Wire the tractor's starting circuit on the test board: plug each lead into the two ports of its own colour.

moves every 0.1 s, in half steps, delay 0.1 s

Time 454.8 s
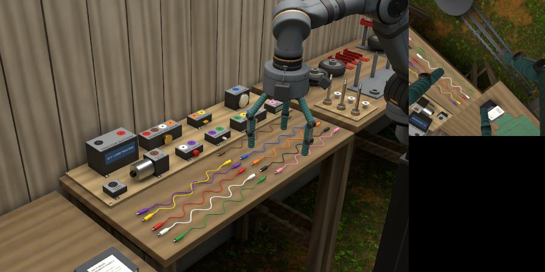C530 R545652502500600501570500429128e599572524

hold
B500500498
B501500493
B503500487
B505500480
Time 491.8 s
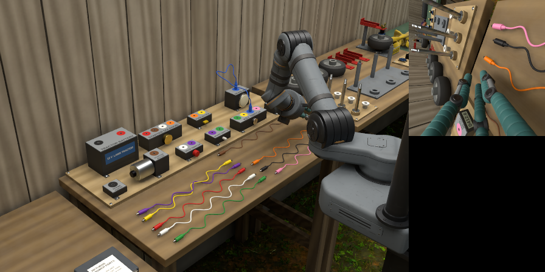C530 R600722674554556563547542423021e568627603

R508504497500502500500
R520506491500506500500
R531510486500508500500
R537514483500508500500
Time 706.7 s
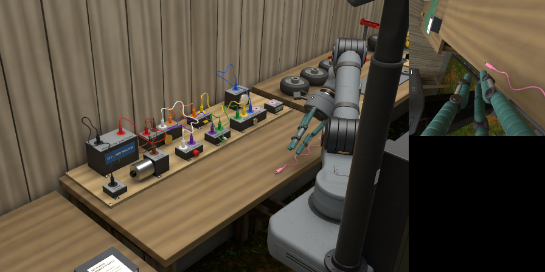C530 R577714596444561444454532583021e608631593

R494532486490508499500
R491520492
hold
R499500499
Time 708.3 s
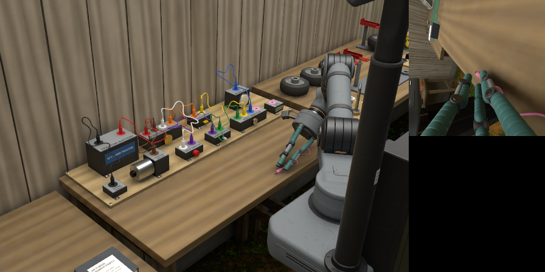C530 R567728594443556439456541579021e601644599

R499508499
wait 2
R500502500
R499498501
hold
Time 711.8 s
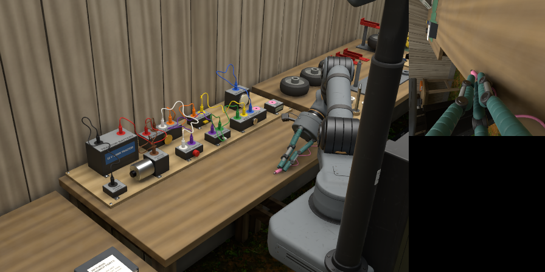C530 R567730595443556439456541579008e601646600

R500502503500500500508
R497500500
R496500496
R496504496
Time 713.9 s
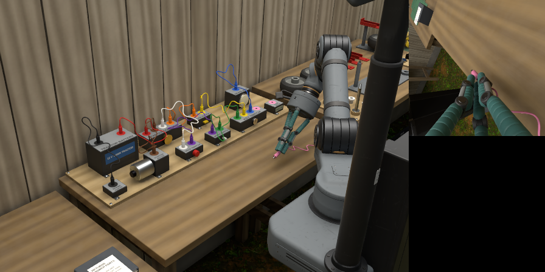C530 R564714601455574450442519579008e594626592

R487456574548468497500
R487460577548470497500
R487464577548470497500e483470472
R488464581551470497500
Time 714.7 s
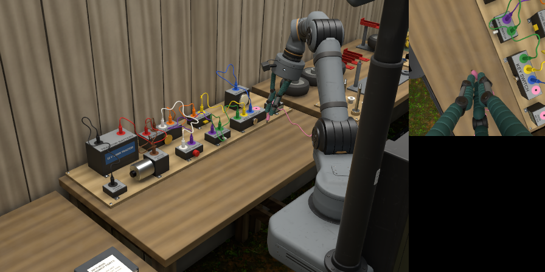C530 R559697636473596499411476540008e583611580

R491462598551470497500
R493462602549470498500
R493464605547472498500
R494468609544474498500
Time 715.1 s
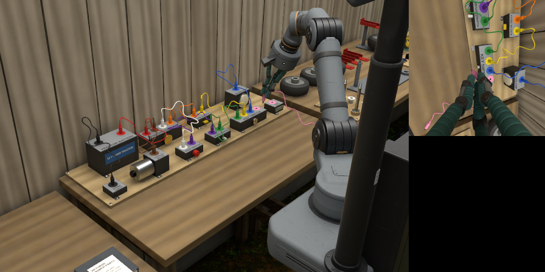C530 R557688657473592527405470507008e583610578

R494488609538478498500
R495514605533482498500
R495556576524488501500
R496586541516494501500
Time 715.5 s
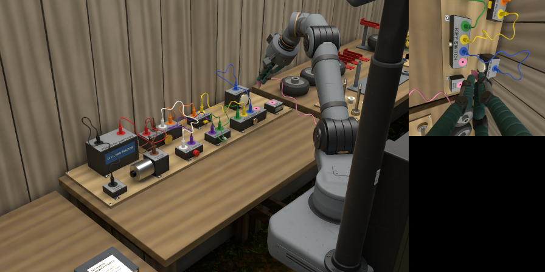C530 R555688679468583545405473484008e583618586

R499584516
R500566503
R500548500
R500532500
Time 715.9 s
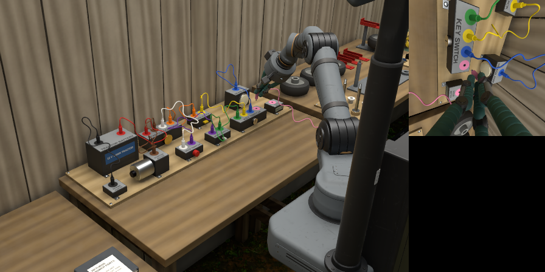C530 R555704683467581549406473481008e584625591

R500516500
R501506499
hold
hold
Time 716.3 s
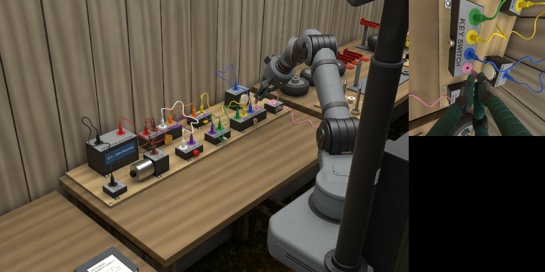C530 R555707683467581548406473481008e584626592

hold
hold
hold
R499504499503500494500
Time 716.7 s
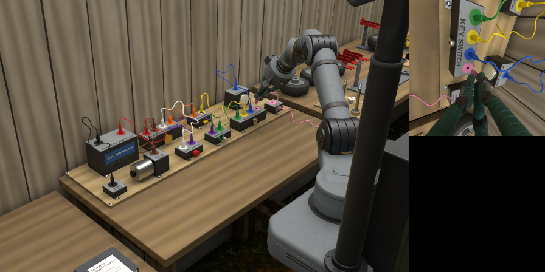C530 R555707683467581548406473481008e584626592

R500506497506500489500
R499508496504500490500
R500510497
R500512500
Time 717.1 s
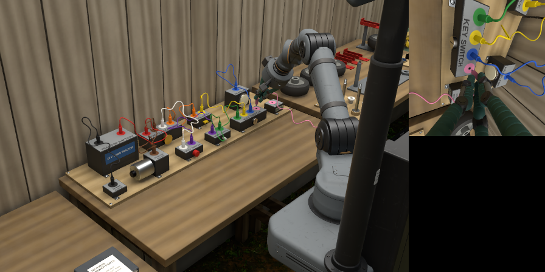C530 R555708682472582551404479481008e582625591

R500510500
R500510500
R500510500
R501510501
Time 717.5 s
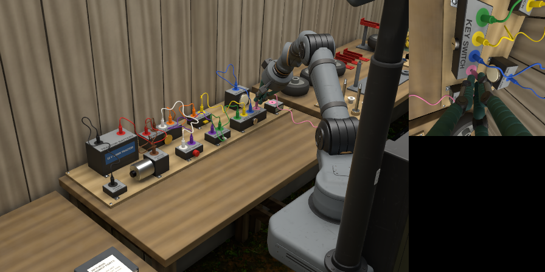C530 R555711682472582550404479481008e582626591

R500510500
R501512499
R501516499
hold
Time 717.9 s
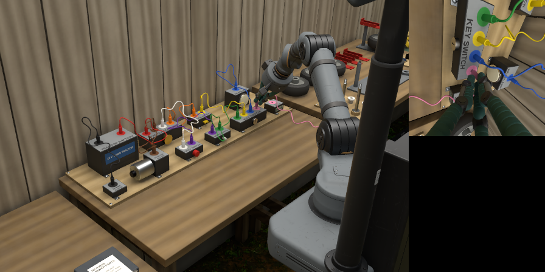C530 R555712682472581551404479481008e582626592

hold
R499512499
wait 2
R499518499496500499500
R499524499
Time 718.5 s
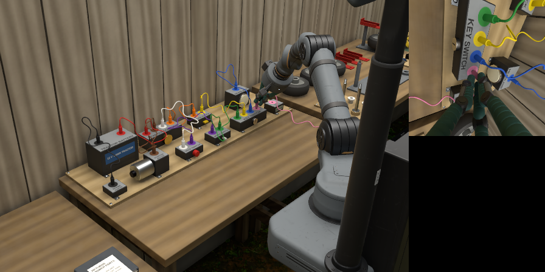C530 R555712682472581551404479481008e582627592

R500532497
R500536497
R500534497494500497500
hold
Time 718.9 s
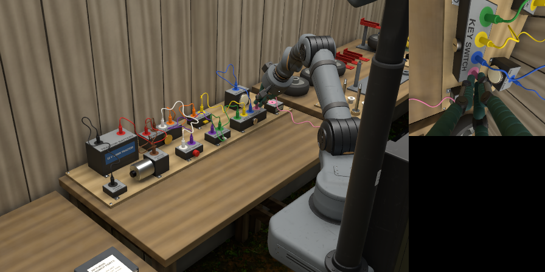C530 R555714682471580552404479481008e583628592

R500518497
R499506499
R499498499496500499500
R500494500
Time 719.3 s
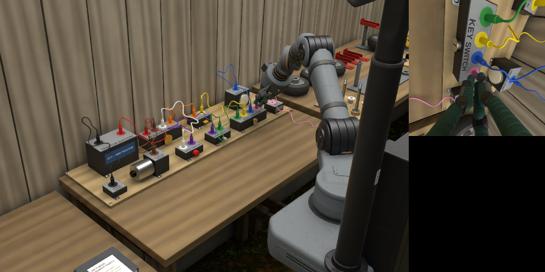C530 R555713682472582550404479481008e582627592

R500492500
hold
hold
R501498499500500500500
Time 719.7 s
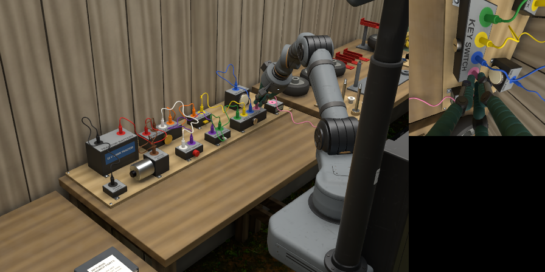C530 R555713682473582550404479481008e581627592

hold
hold
hold
R500500500
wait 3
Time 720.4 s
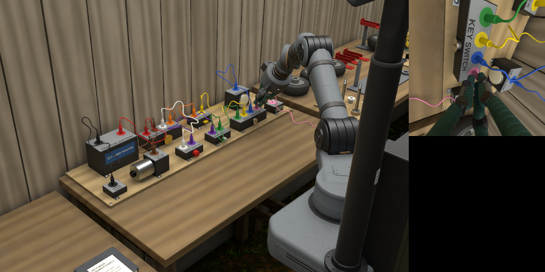C530 R555713682473582549404480481008e581627593

R500500500500500500513
hold
hold
hold
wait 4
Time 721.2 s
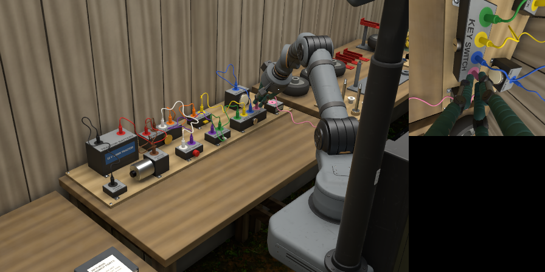C530 R555713683473582550404479481016e581627593

R501496496
R506484489501500501500
R511470480
R519460466499498499500
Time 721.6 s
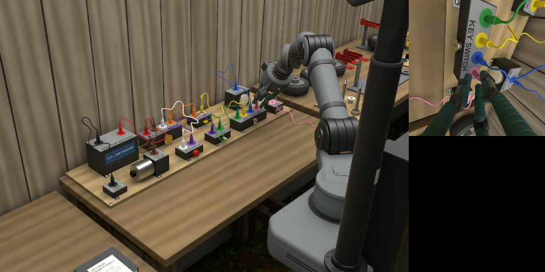C530 R555712682472582550404479481021e582626591

R524454453496496493500
R523452439487492482500
R526452425477490472500
R530454409471488464500
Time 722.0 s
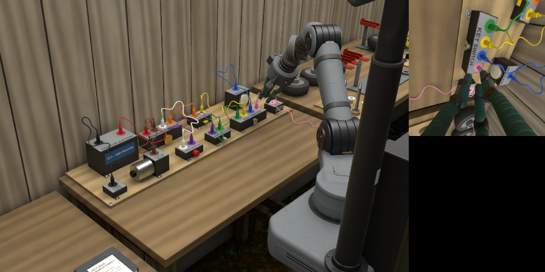C530 R560702672476585546404484478021e583615584

R534454396468486458500
R536456389468486455500
R533460389468486455500
R530464395468486458500
